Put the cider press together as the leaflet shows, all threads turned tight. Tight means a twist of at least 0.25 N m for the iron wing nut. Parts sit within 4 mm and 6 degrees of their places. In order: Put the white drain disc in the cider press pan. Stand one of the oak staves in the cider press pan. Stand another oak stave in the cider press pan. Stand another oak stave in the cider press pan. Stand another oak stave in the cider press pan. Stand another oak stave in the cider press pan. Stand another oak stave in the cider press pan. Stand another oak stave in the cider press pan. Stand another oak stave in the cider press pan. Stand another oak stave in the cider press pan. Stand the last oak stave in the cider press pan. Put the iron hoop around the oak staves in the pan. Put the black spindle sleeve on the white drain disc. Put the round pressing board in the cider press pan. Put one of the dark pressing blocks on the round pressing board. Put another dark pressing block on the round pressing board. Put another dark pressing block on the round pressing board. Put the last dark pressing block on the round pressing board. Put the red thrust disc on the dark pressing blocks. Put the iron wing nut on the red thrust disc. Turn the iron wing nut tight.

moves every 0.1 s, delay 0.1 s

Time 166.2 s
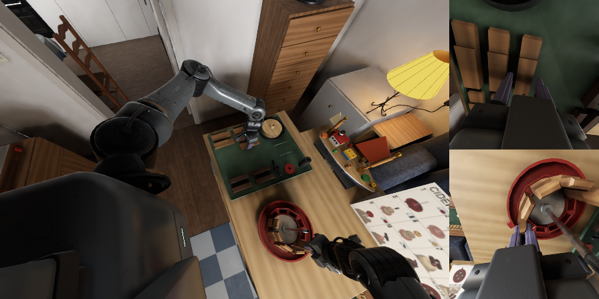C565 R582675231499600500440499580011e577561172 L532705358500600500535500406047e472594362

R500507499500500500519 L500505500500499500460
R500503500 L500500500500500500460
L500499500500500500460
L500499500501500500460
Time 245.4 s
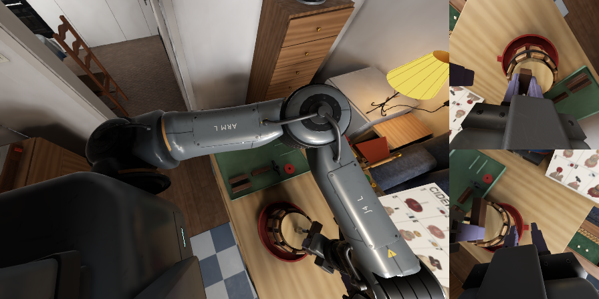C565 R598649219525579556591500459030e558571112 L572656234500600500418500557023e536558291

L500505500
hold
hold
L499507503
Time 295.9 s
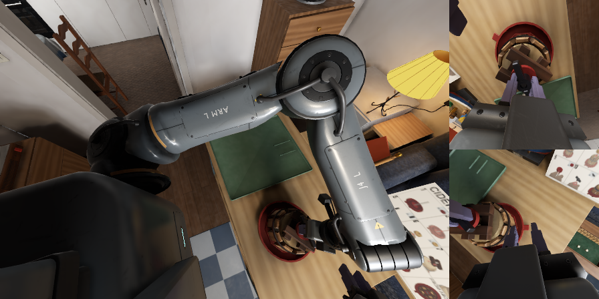C565 R598649219525579556591500459030e558570112 L570650245500600500403500523028e531541296

L501500501500502500532
hold
hold
hold
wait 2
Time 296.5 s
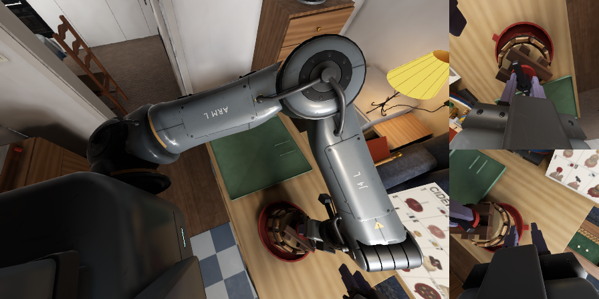C565 R598649219525579556591500459030e558570112 L571650246500600500403500524045e531541296

hold
hold
R501500499500500500540 L500498499
R504497491500500500540 L500488499
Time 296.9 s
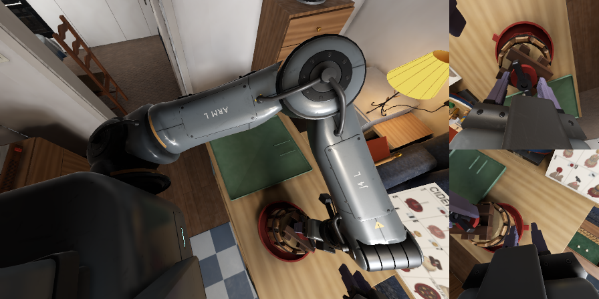C565 R598649219525579556591500459030e558570112 L571649245500600500403500524060e530541296

R508494482500500500540 L499478500e493482500
R512492473500500500540 L497476504e492481504
R513491469500500500540 L492479509501499500534
R511492473500500500540 L483486518500496500500
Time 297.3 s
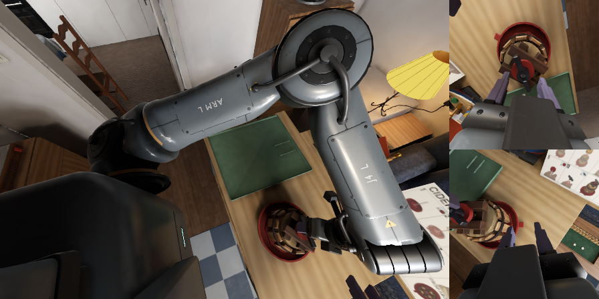C565 R603646208525579556591500459057e552570105 L569640247500600500403500524060e527534298

R509493481500500500537 L473493528500493500500
R505497491 L466497536500492500500
L462498539500492500500e478492543
R499501500 L461499541500491501500e475492543
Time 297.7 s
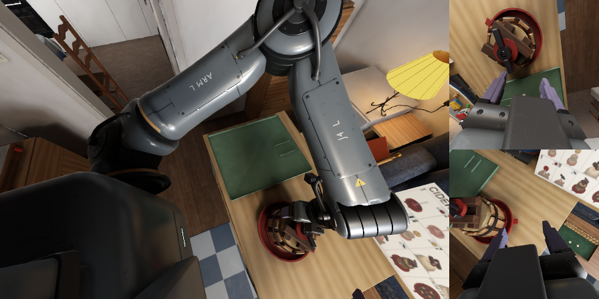C565 R605644203525579556591500459090e549569103 L555638261500600500401500513086e519530316

L461499541500491501500e473495542
R500500500 L462499539500491501500e471497540
L465499536500492500500e470498536
L473499529500494500500
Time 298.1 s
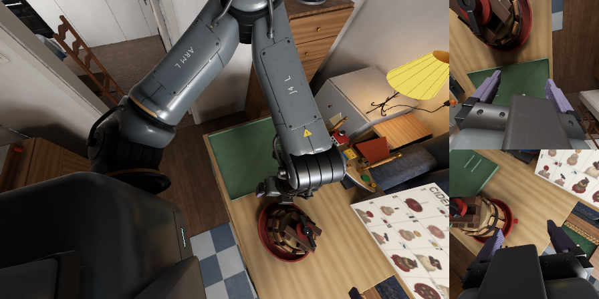C565 R605644203525579556591500459094e549569103 L538637278500600500400500499094e506528333

L481500520501496501500
L490500510501498501500
hold
hold
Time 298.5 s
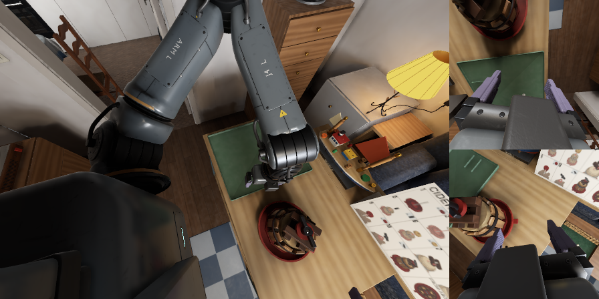C565 R605644203525579556591500459094e549569103 L533637284500600500400500495094e501529338

L501500500500500500500
L500500500
hold
hold
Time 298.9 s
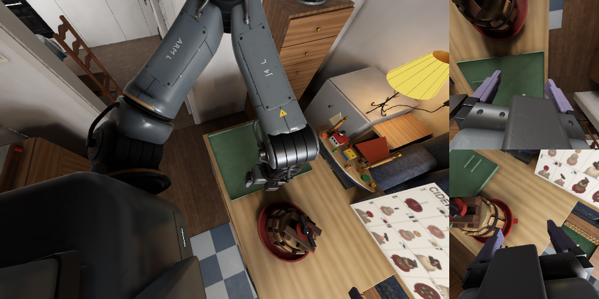C565 R605644203525579556591500459094e549569103 L533637284500600500400500495094e501529338

hold
hold
hold
hold
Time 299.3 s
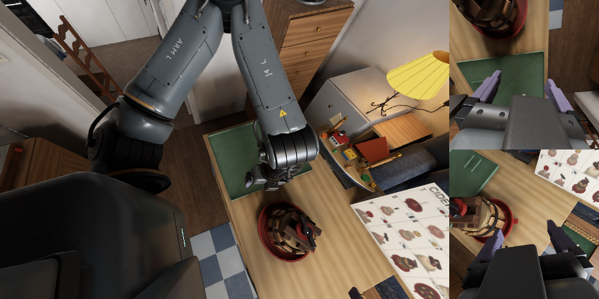C565 R605644203525579556591500459094e549569103 L533637284500600500400500495094e501529338

done
